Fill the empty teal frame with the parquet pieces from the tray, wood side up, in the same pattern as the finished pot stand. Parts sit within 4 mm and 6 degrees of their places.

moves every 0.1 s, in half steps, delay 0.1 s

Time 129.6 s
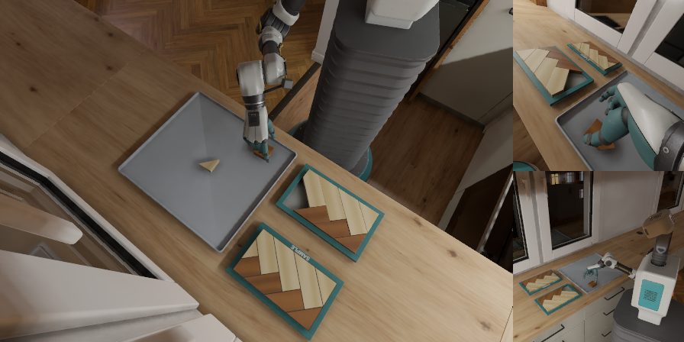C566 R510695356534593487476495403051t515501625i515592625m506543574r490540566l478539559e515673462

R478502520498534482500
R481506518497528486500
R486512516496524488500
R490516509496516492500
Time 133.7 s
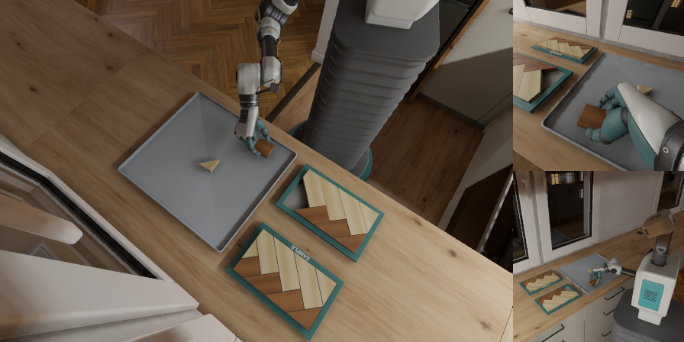C566 R504703361542586472447498415030t515512625i515572626m506544568r490540560l479540555e514671474

R545470416502466501500
R551486408500464500500
R553494407500462500500m500501498r500501499l500501498
R553496408500460500500
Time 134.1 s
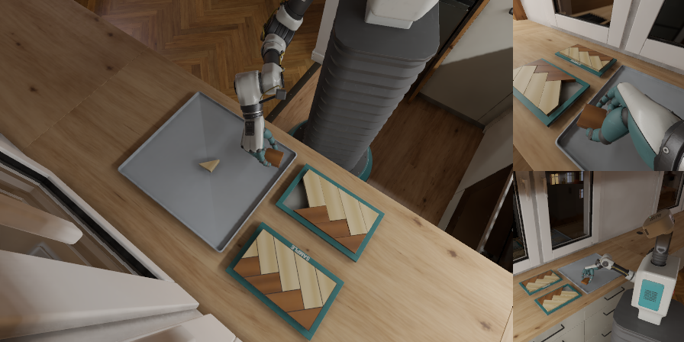C566 R513697344548586483470499405030t515512625i515572626m507544565r490541558l478541552e523677445

R552496410500462500500
R551496412499464502500m500501499r499501499
R548498420499466502500
R542500432499470502500
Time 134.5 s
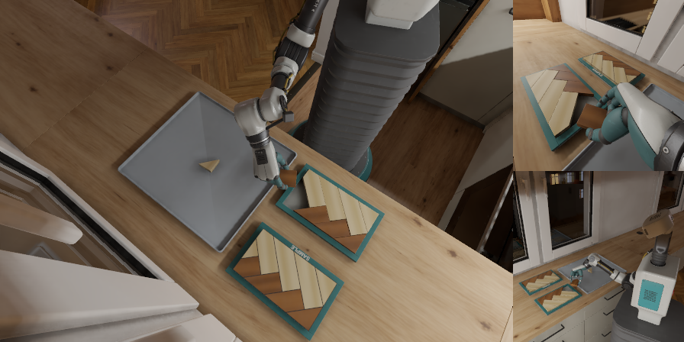C566 R523697326551586497495499400031t515512625i515572626m506545563r490542557l478541551e532672421

R534502447500476500500
R524502462500484500500
R517502476497490501500
R511504487497494501500
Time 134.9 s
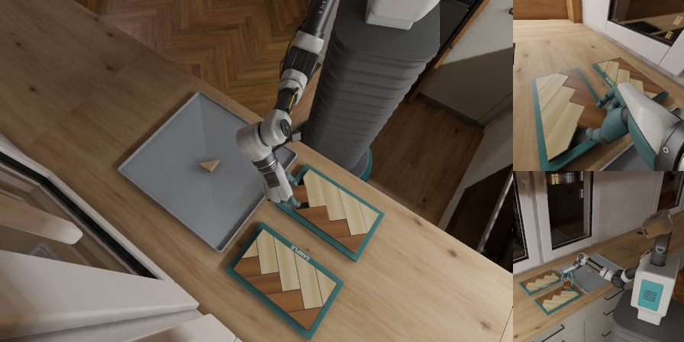C566 R529698317551586505510499401031t515512625i515572626m506545563r490542556l478541551e534666410

R506504496
hold
R502498501
hold
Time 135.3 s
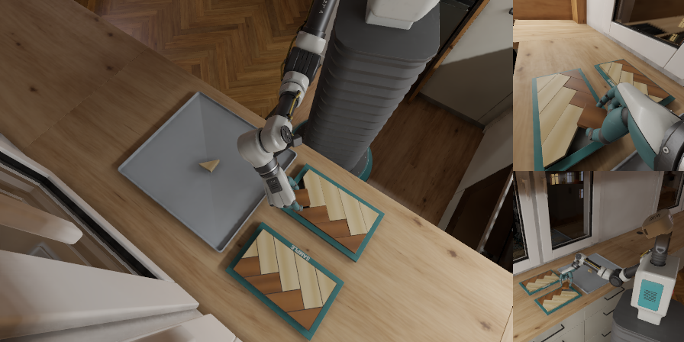C566 R530699315550586505513498401031t515512625i515572626m506545563r490542556l478541551e535665408

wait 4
R503496503
hold
R503494503
hold
hold
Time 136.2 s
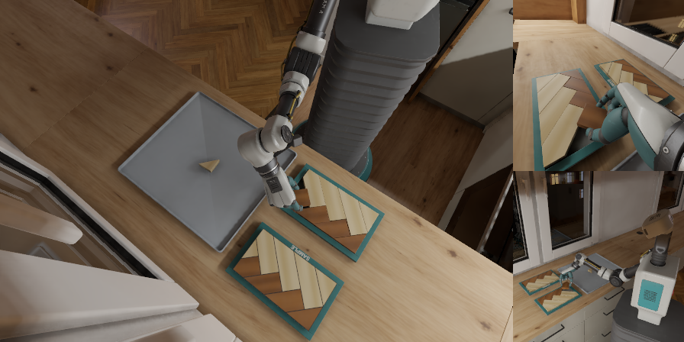C566 R530699315550586505513498401031t515512625i515572626m506545563r490542556l478541551e535665408

hold
R503500503497500508500
R505502504493502512500
R507504505489502517500
R506504506487502519500
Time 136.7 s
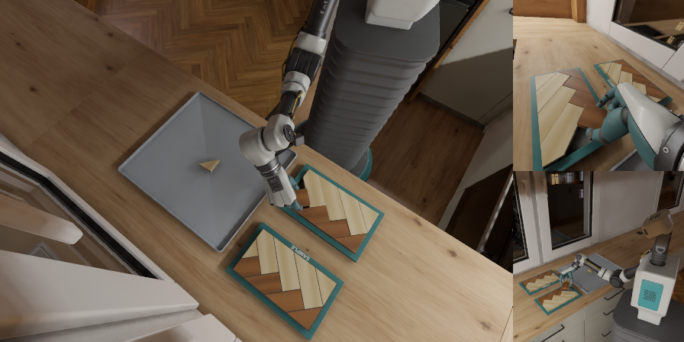C566 R530700315546589502512496401031t515512625i515572626m506545563r490542556l478541551e537668410

R506510506484502513500
R504514506485502507500
R503514503489500502500
R501510503494500500500
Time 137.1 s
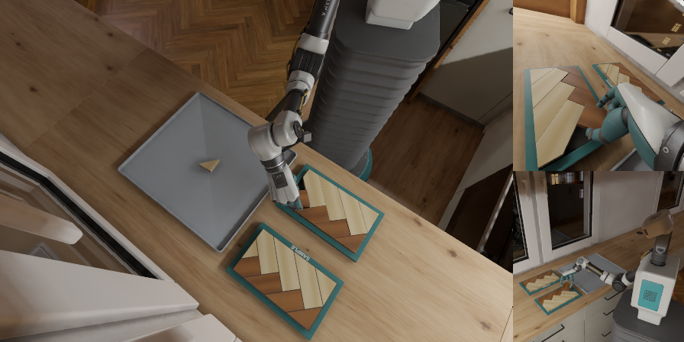C566 R530702316539592494512489401031t515512625i515572626m506545563r490542556l478541551e539671414

R502506501
hold
R504500501
hold
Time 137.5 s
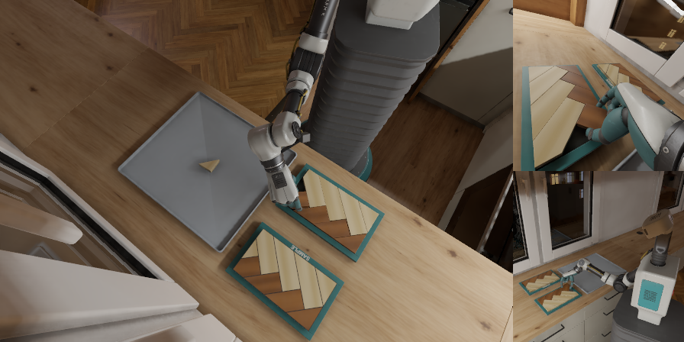C566 R530704315539592491512486402031t515512625i515572626m506545563r490542556l478541551e539672416

hold
hold
R502494501t500507499i501493498
Rt500502500i500498500
Rt500499500i500501500
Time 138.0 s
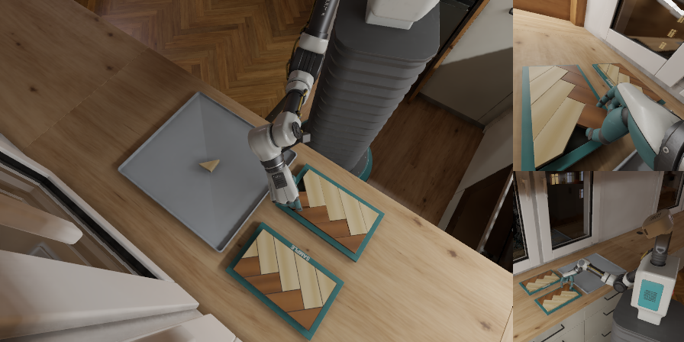C566 R530704315539592491512486402031t515512625i515572625m506545563r490542556l478541551e539672415

R500494500t500497500i500503500
R501494496t500495500i500505500
R500494494t500488500i500518500m500499505r500500503l500500503
R503496492t500493500i500514500m500498507r500499504l500499503
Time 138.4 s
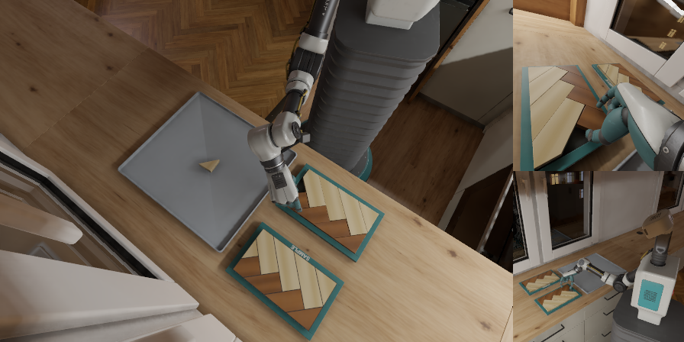C566 R530704315539592491512486402038t515508625i515577626m506545563r490542556l478541551e539671415

R503496492t500498500m500498507r500498507l501498506
R504498495m500500506l500499504
Rt500502500m500500505r500499505l500500503
Rr500500502l500500502
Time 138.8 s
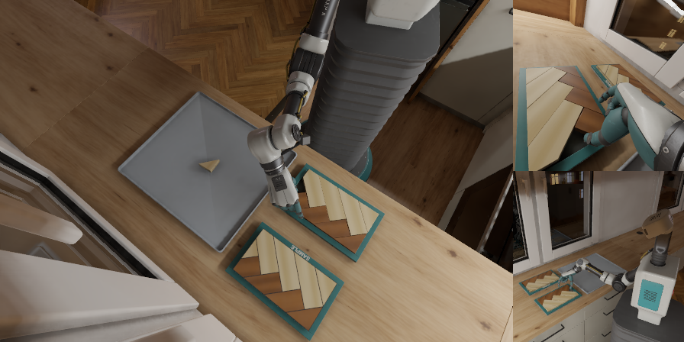C566 R530704313539592491512486402048t515504625i515589626m506543572r490540563l478540557e539671413

R502492501r500500502
R502480501
R502464501l501500501
R501458503
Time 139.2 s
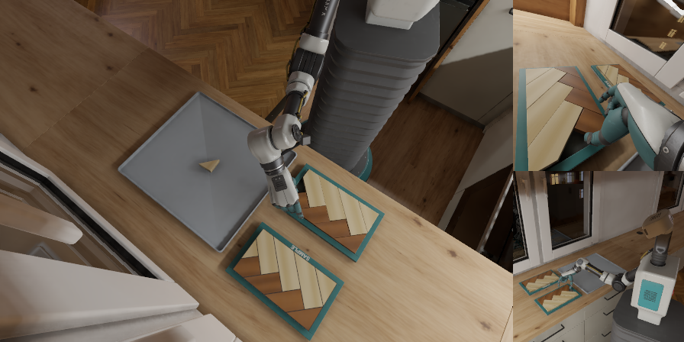C566 R530702313539592491512486402047t515504625i515589626m506543574r490540566l478540558e539670413

R503462503
R504476501
hold
R502496501l500499501
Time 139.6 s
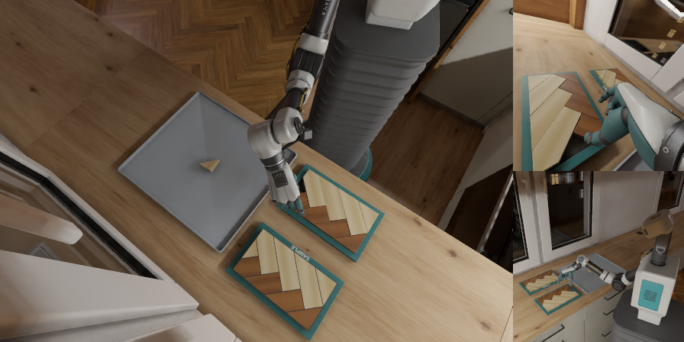C566 R530697313539592491512486402047t515504625i515589626m506543574r490540566l479540559e539670413

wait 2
Rm500500501
Rt500496500i502505500m499501512
Rt500490500i505510500m498514535
Rt500486499i506511500m499537546
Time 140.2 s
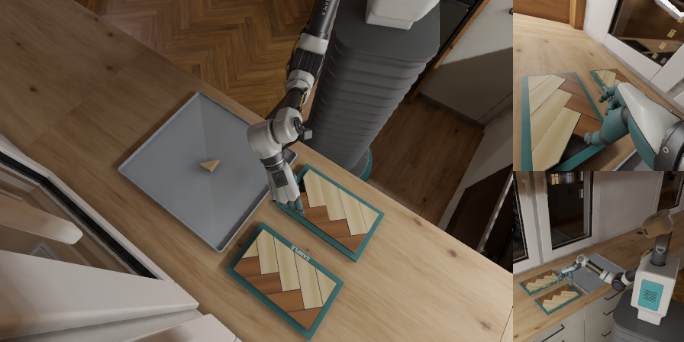C566 R530696313539592491512486402048t515503625i515590626m506543577r490540566l479539560e539670413

Rt500488498i506511499m501557537
Rm502549516
Ri503504499m501528502
Rm500511499
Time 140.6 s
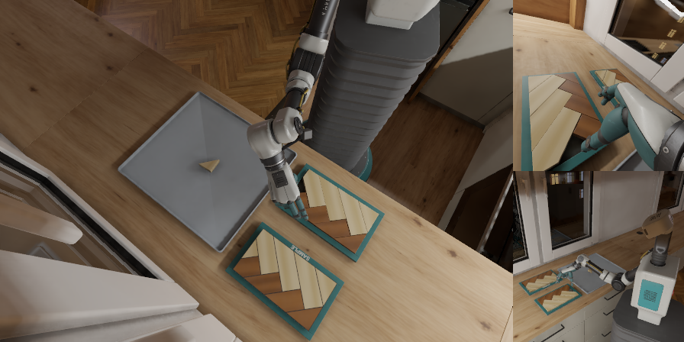C566 R530697313539592491512486402096t515489623i523605625m506600626r490540566l479539560e539670413

hold
Rt500504501i500498501m500497500
R491496507499500504500t500517501i500488501m500488500
R475496516499500508500m500488500
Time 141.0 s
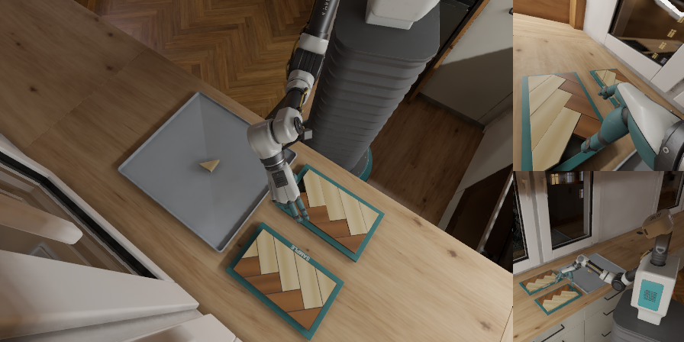C566 R530697313539592491512486402096t515490623i524605625m506604625r490540566l479539560e539670413

R449496528500500517500t500513500i500488500m500488500
R429494536501498522500t500506500i500489500m500488500
R416494544501498526500t500508500i500488500m500488500
R410496548500498528500t500509500i500499500m500499500l500500499
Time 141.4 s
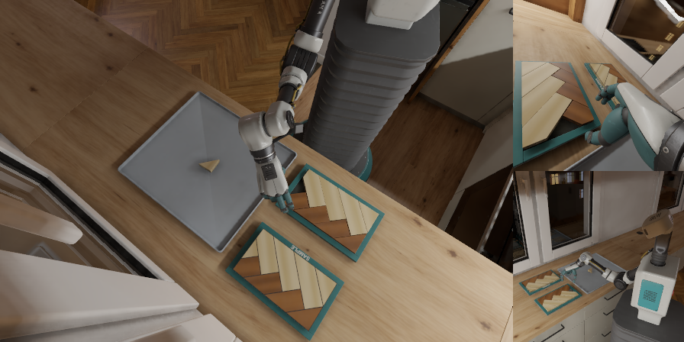C566 R516696320526596492514488402062t515508624i524585626m506585625r490540566l479539560e532670417

R407496551502498530500t500502500i500499500m501500500l500501500
R406496549502498530500t500501500i500498500m500498500
R406496549500498530500i500499500m500499500l501500500
R406496549500498530500t500502500m500499500
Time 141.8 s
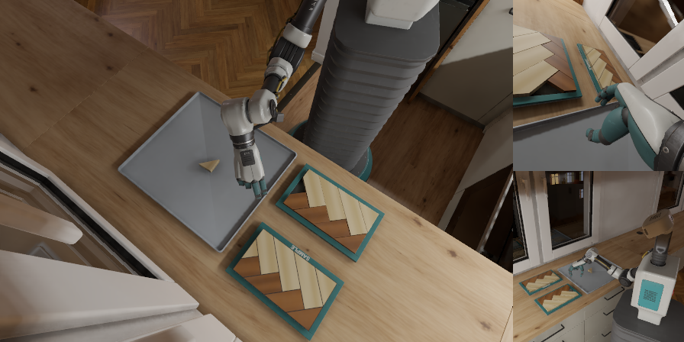C566 R499696329508599493517491402057t515512624i524583626m506584625r490540566l478539560e524670423

R407498551500496530500t500507500i500498500m500498500r500500498l501500499
R406496549500498530500t500501500i499500500m500499500r500501500l500500501
R413498547500498528500t500504500i500497500m500497500r500500499l500500499
R418498543499498527500t500496500m500499500r500500501l500500501
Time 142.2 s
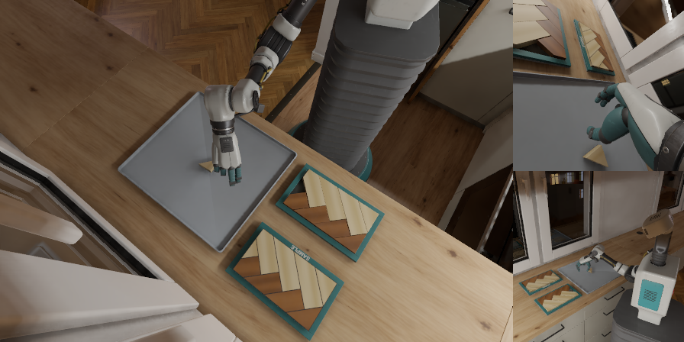C566 R477696339486599492521495402052t515515624i523583626m506582625r490540565l479539560e513667434

R431504539498498523500t500497500m500499500
R444506531499498519500
R462508522500500513500
R478508513499500508500
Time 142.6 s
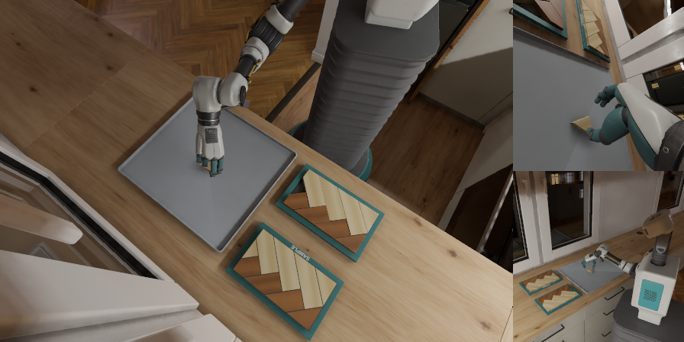C566 R464698345474596492522498403053t515513624i524581626m506582625r490540566l479539560e508665441

R491508507
R497504503
hold
R502498501
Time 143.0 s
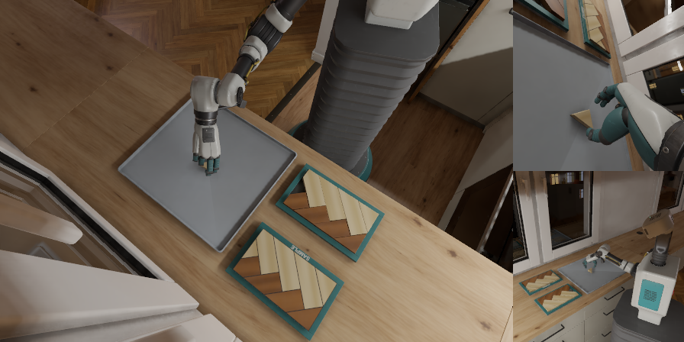C566 R462700346472596491522498403053t515513624i524581626m506582625r490540566l479539560e507665442

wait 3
R504514501501500503500t500505500i500495500m500495500
R504530501
R504536501t500505500i500495500m500495500
R504526501t500504500i500494500m500495500
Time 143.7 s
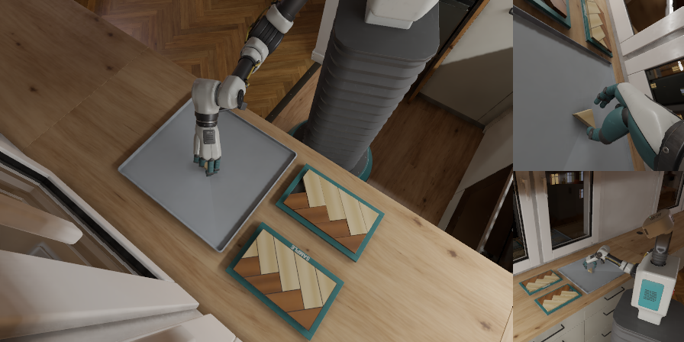C566 R462703346471595492522499403047t515516624i524578626m506578625r490540566l479539560e509666441

R502516501t500504500i500494500m500495500
R502508501i500494500m500495500
Rt500504500i500494500m500495500
Rt500504500i500494500m500495500
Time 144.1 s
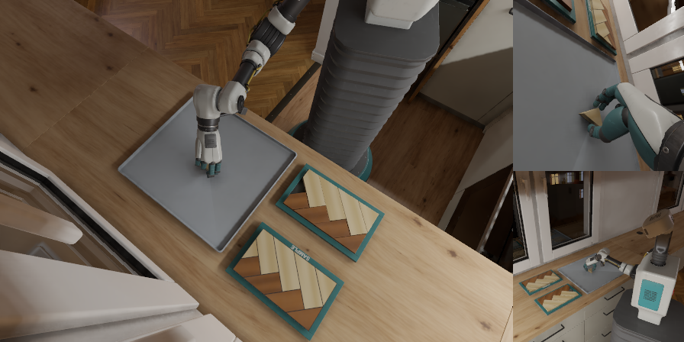C566 R462708346471595492522499403036t515520624i524571626m506572625r490540566l479539560e510668441

Rt500504500i500494500m500495500
Rt500504500i500494500m500495500
Rt500504500i500494500m500495500
Rt500502499i500498499m500499499
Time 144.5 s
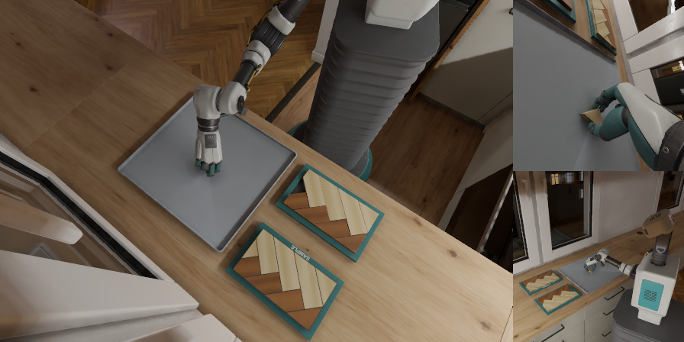C566 R462708346471595492522498403026t515524625i524564626m506566626r490540566l479539560e510668441

Rt501506499i499497499m500498499r500500499l500500498
Rt501510498i499496498m500497498r500500497l501500497
hold
Rt501510498i499495499m500496499r500500497l501501497
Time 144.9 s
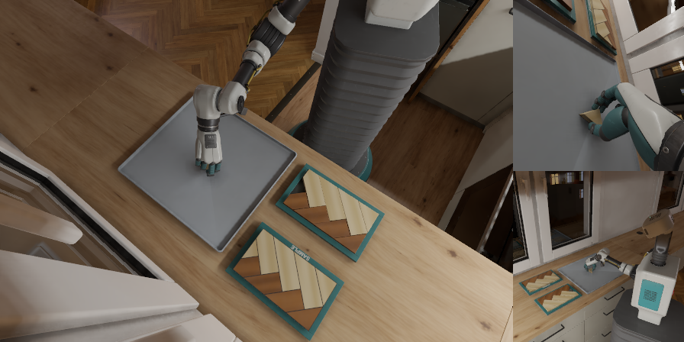C566 R462708346471595492522499403024t515525624i524563626m506565625r490540564l479539558e510668441

Rr500500497
R504486501l500500498
R506466502t501509498r500500497l500500498
R523450496500494500500
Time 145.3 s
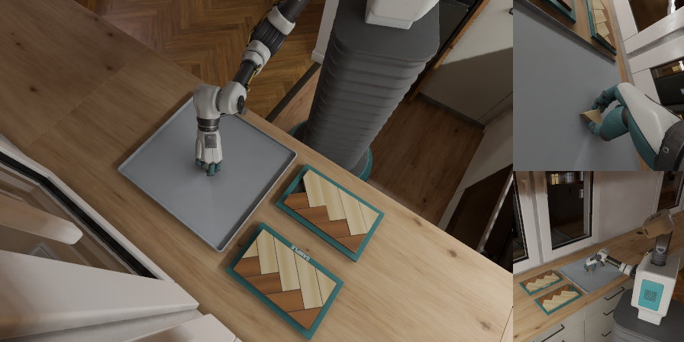C566 R463706346471595492522498403024t515525624i524563626m506565625r490540561l479540555e509667441

R553442488502486501500i499494498r500501497l500501498
R586452480500476500500
R605470474500472500500r500501498l500501498
R612488473501468498500
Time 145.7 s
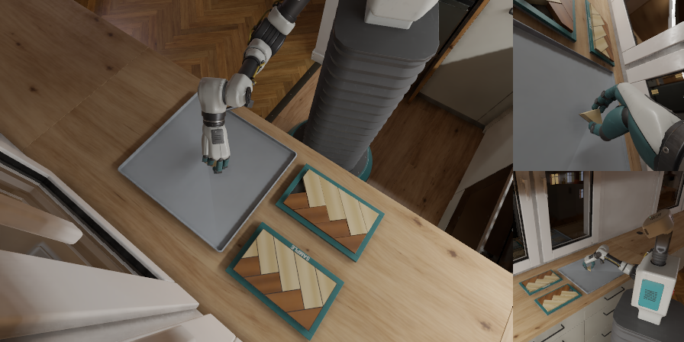C566 R471698344472595490531499405024t515525624i524563626m506565625r490541558l478541553e511668440

R615494472501468498500
R613496471500468500500m500496498r500501499l500501499
R615496472500468500500
R615496472502468501500
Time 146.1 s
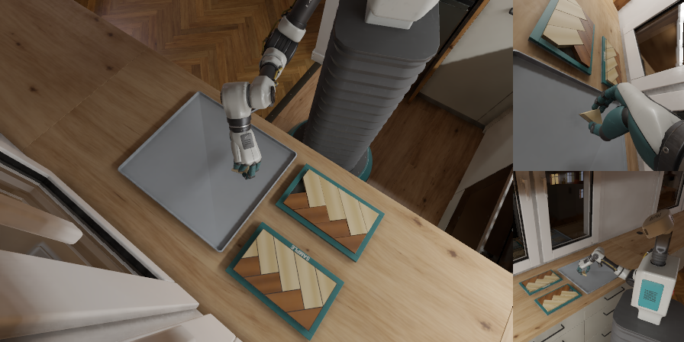C566 R493697338475596484550499414024t515525624i524563626m506565625r490541557l478541552e522673434

R614496473503468499500m500496499r499501499
R610498472501470498500
R605498474501470498500
R594500477500474500500
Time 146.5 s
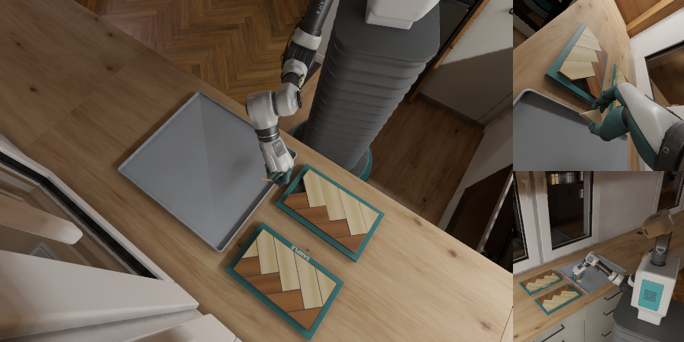C566 R518697331480596479570499428024t515525624i524563626m506565625r490542556l478542551e541677423

R577502481500478500500
R558506487500484500500
R539504493500490500500
R523504496500494500500
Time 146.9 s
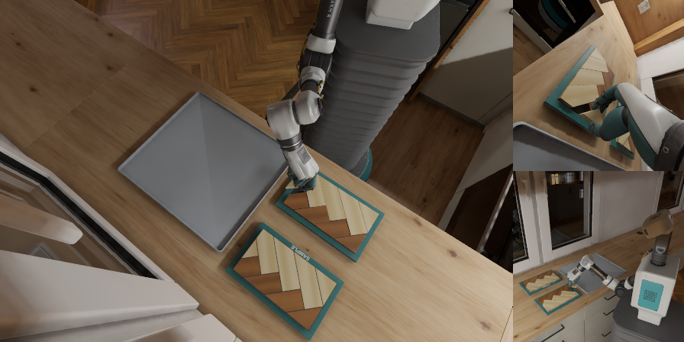C566 R532698327483596477579500439024t515525624i524563626m506565625r489542556l478542551e550676419

R511504500
hold
R504500501
hold
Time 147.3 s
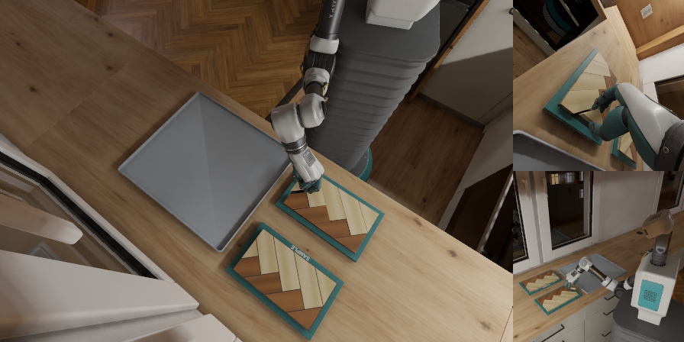C566 R534699327483596477580500440024t515525624i524563626m506565625r489542556l478542551e551676418

hold
hold
R501498503498500495500
R499502502496500488500
R497504503494500483500
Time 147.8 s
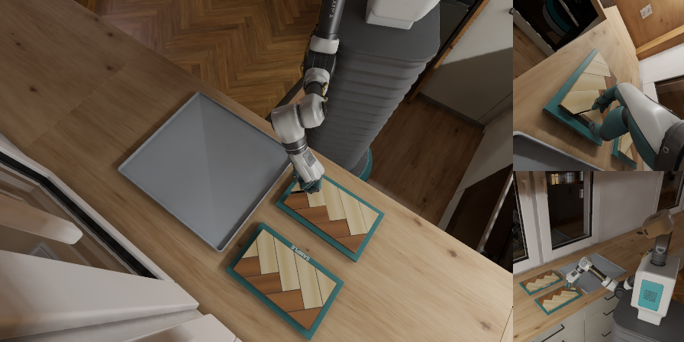C566 R534699327485596476580497440024t515525624i524563626m506565625r489542556l478542551e549677420

R495506502492500482500
R496508505490500481500
R499510504489500483500
R501508504488500485500
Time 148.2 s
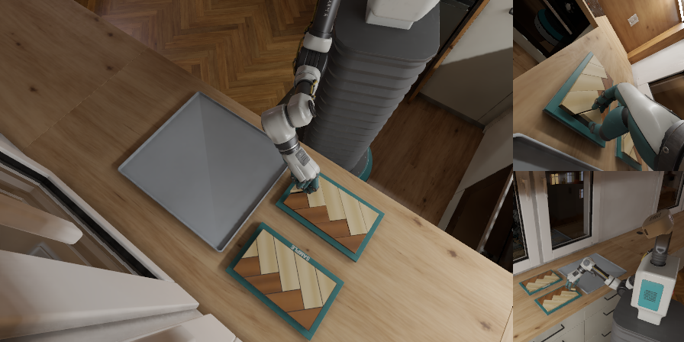C566 R534701327496596471579486441024t515525624i524563626m506565625r489542556l478542551e544677423

R501506504491500488500
R501504503494500494500
R502504501497498497500
R502506501
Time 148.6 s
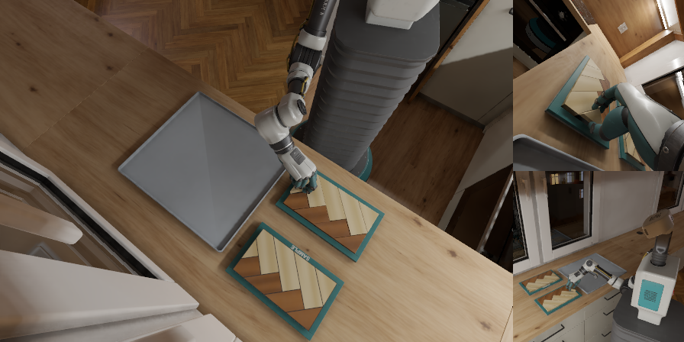C566 R533703327503594466578476442024t515525624i524563626m506565625r489542556l478542551e540678427

R502504501
hold
hold
hold
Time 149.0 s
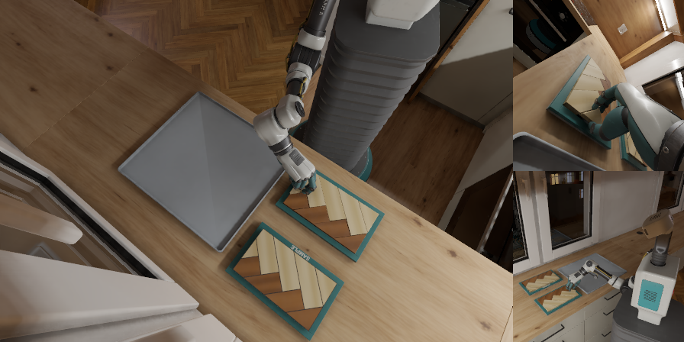C566 R533704327504594465578475443024t515525624i524563626m506565625r489542556l478542551e540678427

Rt500504499i499497499m500498499
Rt499500500i500499500m500499500
Rt500498500i500502500m500502500
Rt500496500i500505500m500505500
Rt501490500i500515500m500512500r500499502l500499501
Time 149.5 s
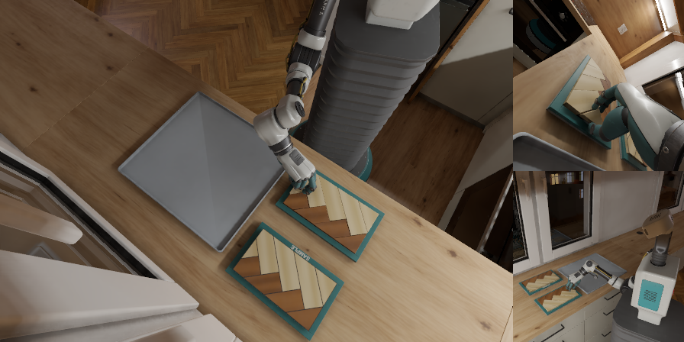C566 R533704327504594465578475443027t515523624i524564626m506566625r489542556l478542551e540678427

Rt500490500i500515500m500512500r501497503l501498505
Rt501491500i500510500m500508500r500499506l500499503
Rt501493500r500499504l501498505
Rt501494500r500500503l501499504
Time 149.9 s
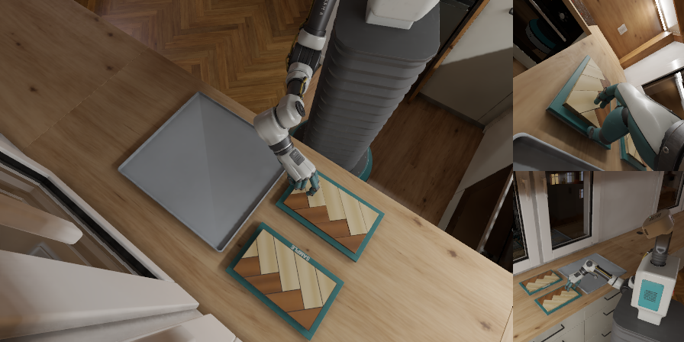C566 R534704327504594465578475443049t514515624i524579626m506578625r490540561l478540555e540678427

Ri500499500r500500502
Rt500503500r500500502
R504494501t500505500r500500502l500500502
R504482501r500500502
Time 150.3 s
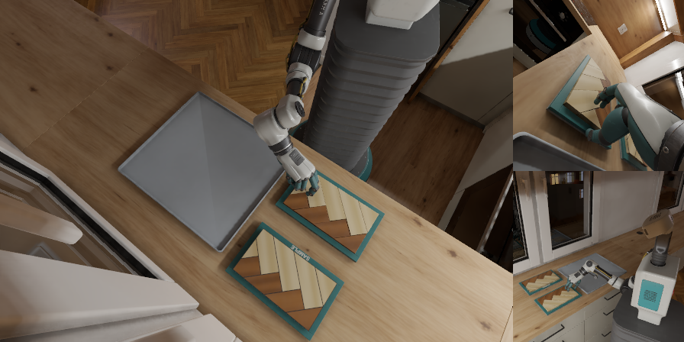C566 R533704327504594465578475442051t515512624i524578626m506578625r490540564l479539558e540678427

R504462501r500500502
R502436505
R503412510
R506398525
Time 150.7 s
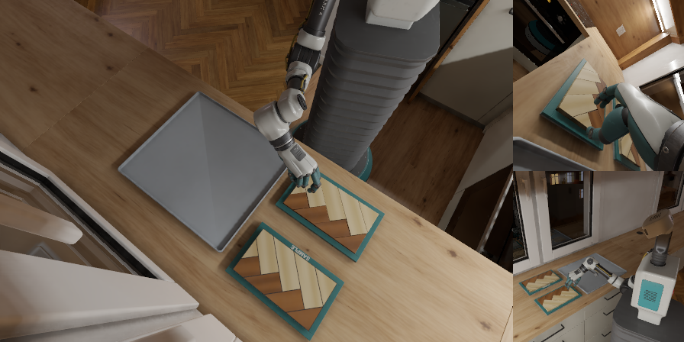C566 R534694328504594465578475442048t515515624i524578626m506578625r490540566l478539560e538677426

R511398546
R516420572
R522454591
R521482593
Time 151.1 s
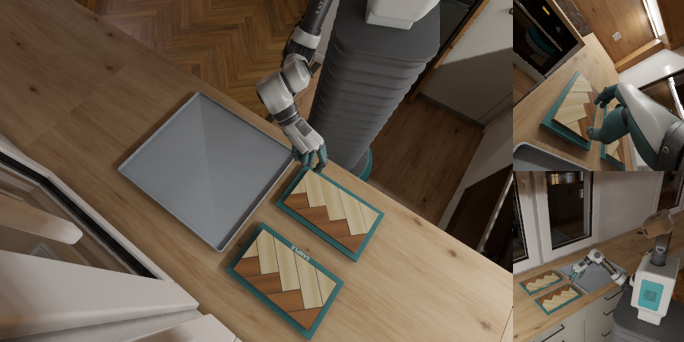C566 R536678340504594465578475442048t515515624i524578626m506578625r490540566l478539560e533678434

R520498580
R515504559
R512508538
R507508522
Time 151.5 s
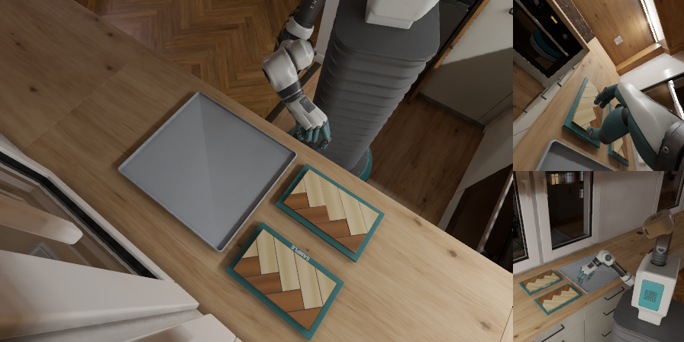C566 R539679353504594465578475442048t515515624i524578626m506578625r490540566l479539560e529680447

R505506508
R504504501
R503502499
hold
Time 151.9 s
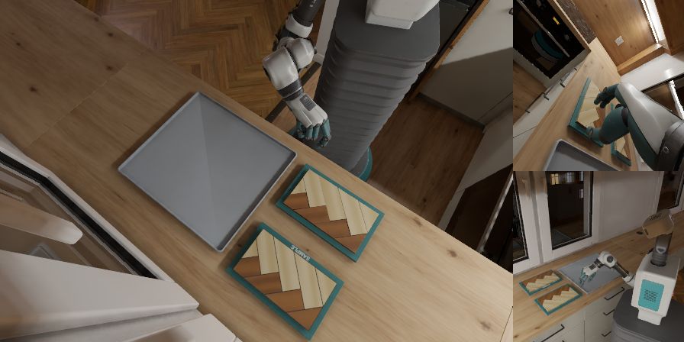C566 R539680354504594465578475443048t515515624i524578626m506578625r490540566l479539560e529680449

hold
hold
hold
hold
